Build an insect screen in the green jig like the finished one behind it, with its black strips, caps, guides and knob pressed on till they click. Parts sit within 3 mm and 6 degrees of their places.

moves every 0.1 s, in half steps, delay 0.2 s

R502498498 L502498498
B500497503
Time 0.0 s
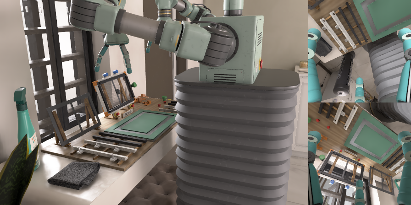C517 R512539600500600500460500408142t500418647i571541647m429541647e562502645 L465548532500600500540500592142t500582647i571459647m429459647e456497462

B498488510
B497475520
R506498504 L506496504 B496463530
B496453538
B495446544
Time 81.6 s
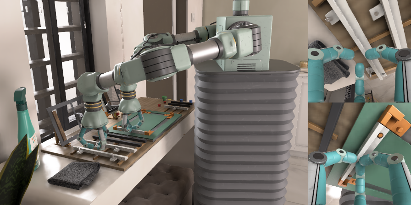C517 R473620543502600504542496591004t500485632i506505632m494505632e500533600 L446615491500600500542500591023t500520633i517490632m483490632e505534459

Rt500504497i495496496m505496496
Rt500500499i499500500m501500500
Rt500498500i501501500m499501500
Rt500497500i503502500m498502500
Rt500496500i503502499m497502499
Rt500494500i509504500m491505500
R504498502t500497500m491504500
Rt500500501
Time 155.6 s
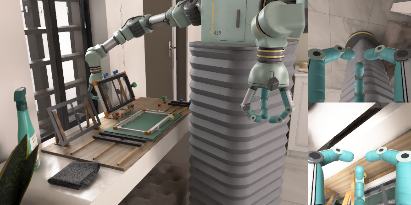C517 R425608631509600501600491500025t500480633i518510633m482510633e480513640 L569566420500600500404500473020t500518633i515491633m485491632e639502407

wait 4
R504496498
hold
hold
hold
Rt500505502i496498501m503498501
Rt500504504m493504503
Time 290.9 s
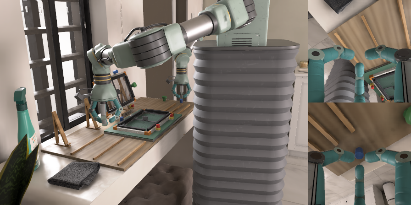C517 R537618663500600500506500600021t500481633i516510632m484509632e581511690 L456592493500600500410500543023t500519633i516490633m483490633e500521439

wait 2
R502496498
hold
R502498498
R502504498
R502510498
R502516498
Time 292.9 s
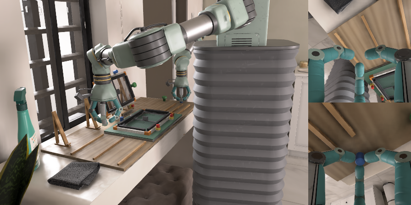C517 R537622662500600500505500600015t500485633i514508632m486508633e578513689 L456592493500600500410500543023t500519633i516490633m483490633e500521439

Rt500508494i489493492m511494491
Rt500516488i479488481m521488480
Rt500521483i474485472m526485472
Ri474485473m526485473
R502492498
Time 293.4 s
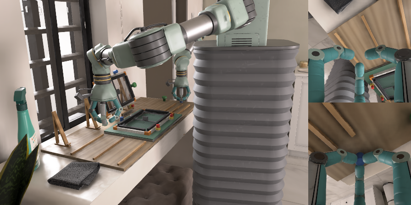C517 R537622663500600500505500600012t500487632i513508632m488507632e578513689 L456592493500600500410500543023t500519633i516490633m483490633e500521439

R502480498
R498464494
R488452484
R471446469e482482500
R455446449e456488495
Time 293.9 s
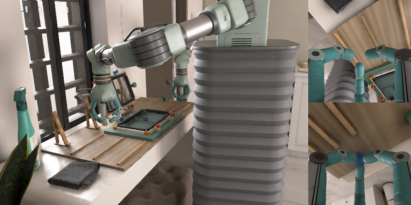C517 R536618662500600500506500600012t500487632i513508632m488507632e580511690 L456592493500600500410500543023t500519633i516490633m483490633e500521439

R435452431e426496488
R418458414e398500478
R404464400
R394470390
R388474386
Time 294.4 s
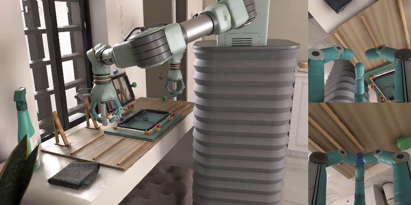C517 R522609648500600500505500600012t500487632i513508632m488507632e565510687 L456592493500600500410500543023t500519633i516490633m483490633e500521439

R388482382
R387486380
R387492380
R388496382
R386500382
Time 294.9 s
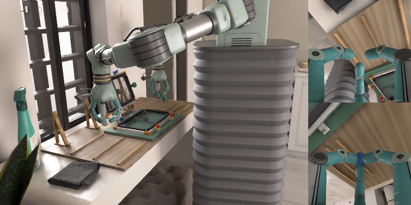C517 R499606624500600500506500600012t500487632i513508632m488507632e537513673 L456592493500600500410500543023t500519633i516490633m483490633e500521438

R392506386
R398510392
R412516408
R426520424
R447524443
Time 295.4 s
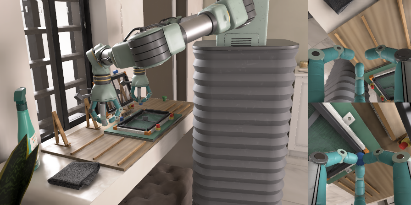C517 R476608602500600500506500600012t500487632i513508632m488507632e517517651 L455592493500600500410500543023t500519633i516490633m483490633e500521438

R465528465
R484524482
R494514494
hold
R502500500
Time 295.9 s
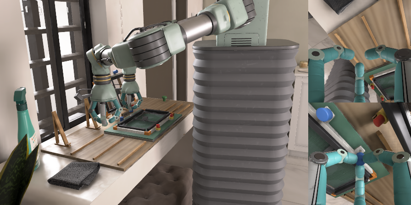C517 R468613594500600500506500600012t500487632i513508632m488507632e511522640 L456592493500600500410500543023t500519633i516490633m483490633e500521438

hold
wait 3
R504498506
hold
hold
Rt500519484i473486473m525484473
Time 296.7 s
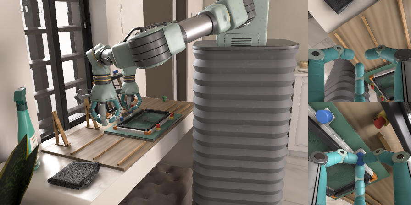C517 R468613593500600500506500600012t500487632i513508632m488507632e511522640 L456592493500600500410500543023t500519633i516490633m483490633e500521438

hold
hold
R502502502
R504508502502500500500
R504512502
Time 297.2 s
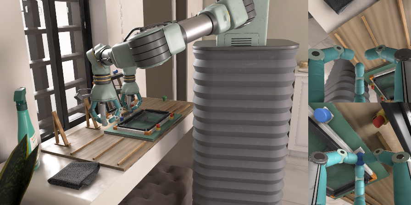C517 R468613594500600500505500600012t500487632i513508632m488507632e512522640 L456592493500600500410500543023t500519633i516490633m483490633e500521438

R504512500
R502512502
R502512502500500502500
R502518502
R504522502
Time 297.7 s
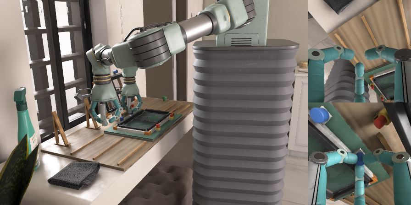C517 R468616594500600501506499600012t500487632i513508632m488507632e512524639 L456592493500600500410500543023t500519633i516490633m483490633e500521438

R502526502
R504532502
Ri475484473m526485473
hold
R504520504
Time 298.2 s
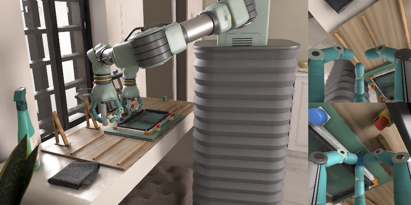C517 R468618594499600501506499600012t500487631i513508631m487508631e512526638 L456592492500600500410500543023t500519633i516490633m483490633e500521439

R504508504
R504502504
R504496502
hold
hold
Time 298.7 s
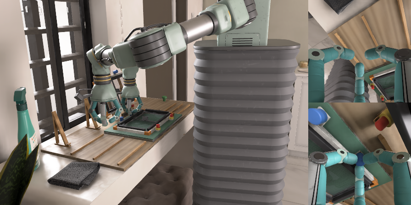C517 R468618594500600501506499600012t500487631i512508631m487507631e512525639 L455592493500600500410500543023t500519633i516490633m483490633e499521439

hold
hold
hold
hold
Rt500511492i485491488m515491488
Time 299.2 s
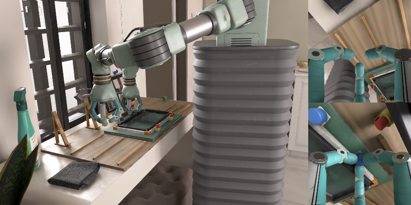C517 R468617594499600501506499600012t500487631i512508631m487507631e512525639 L456592493500600500410500543023t500519633i516490633m483490633e500521438

Rt500500501i499500500m501500500
Rt500498500i501501500m499501500
Rt500497500i502501500m498501500
Rt500496500i503502500m497502500
Rt500491500i507504500m493504500
Ri507504500
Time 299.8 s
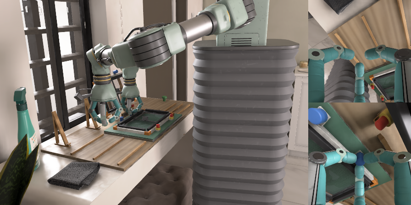C517 R468617594499600501506499600016t500484632i514509632m486508632e512525639 L456592493500600500410500543023t500519633i516490633m483490633e500521438

Ri505502501m494503501
Rt500498501m496503502
Rm496503502
R504488502
R504474504
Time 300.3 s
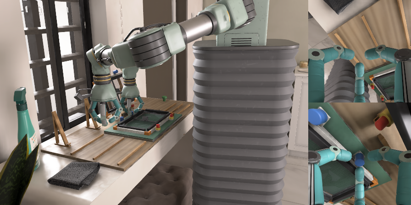C517 R468617594499600501505499600033t500475633i521512633m479512632e512525639 L456592493500600500410500543023t500519633i516490633m483490633e500521438

R512458518m497501501
R525450543m500499500
R542452575m501499500
R558460605m502499499
R571470625
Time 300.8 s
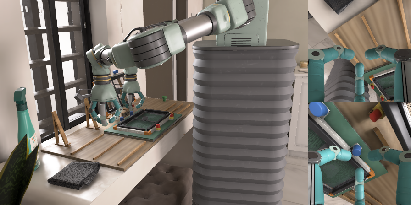C517 R470611597499600501506499600035t500475633i521512633m477513633e513521643 L455592492500600500410500543023t500519633i516490633m483490633e500521438

R579478638
R581484642
R583490646
R583496646498500498500
R583500646
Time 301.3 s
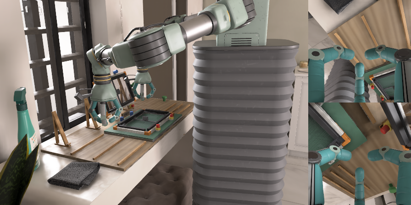C517 R486606627499600501506499600034t500475633i521512633m478513632e532513669 L456592493500600500410500543023t500519633i516490633m483490633e500521438

R583506644
R583512644
R579520638
R575528630
R562536609
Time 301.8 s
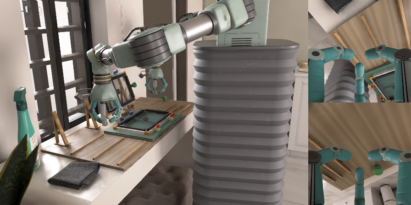C517 R503608657500600500506500600034t500475633i521512633m478513632e556510684 L456592493500600500410500543023t500519633i516490633m483490633e500521438

R546542581
R527536547
R514522522
hold
hold
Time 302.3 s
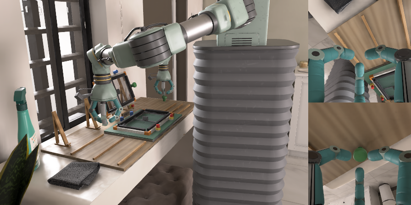C517 R512616673500600500505500600034t500475633i521512633m478513632e565512687 L456592493500600500410500543023t500519633i516490633m483490633e500521439

hold
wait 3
R500496496
hold
hold
hold
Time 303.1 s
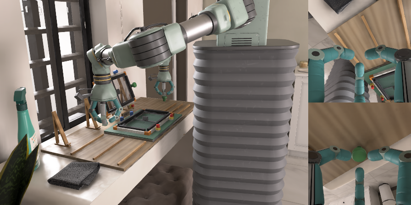C517 R512616673500600500506500600034t500475633i521512633m478513632e565512687 L456592493500600500410500543023t500519633i516490633m483490633e500521439

hold
R502504498
R504512498
R504518498500502500500
R504520498
R502516498
